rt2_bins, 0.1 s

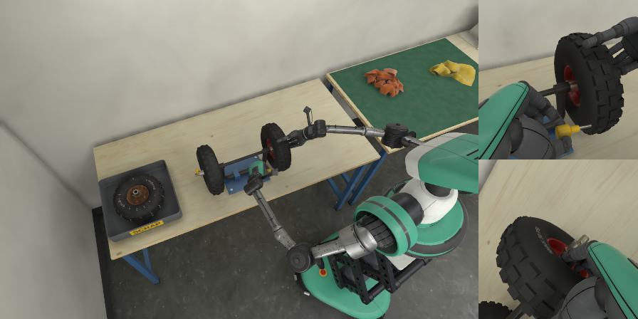R 615 140 250, 40 82 -40, 32 -54 -78, 95, tips 15 -7 124, 22 102 126, 4 103 125, -13 103 122, -28 100 104. L 530 278 213, -4 -58 -81, -96 25 -14, 5, tips 15 -32 124, 16 -59 126, 6 -45 63, -10 -43 55, -22 -42 50. Base. Camera -38 780 1462, 47 -28 -84, -55 -84 -2

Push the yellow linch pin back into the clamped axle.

0 124 116 129 127 127 128 3 128 128 128 128 128 128 128 128 128 128 128 128 128 128 128 127 121 142 142 125 127 255 128 128 128 128 128 128 128 128 128 128 128 128 128 128 128 128 128 128
